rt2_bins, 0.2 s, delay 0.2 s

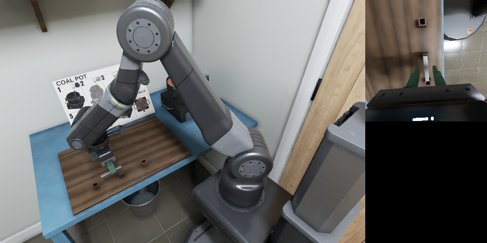R 414 316 851, 0 -7 -100, -100 8 0, 34. Base. Camera -175 407 1473, 63 -46 -62, -61 -79 -3

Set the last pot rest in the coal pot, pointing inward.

0 128 128 118 128 128 128 177 128 128 128
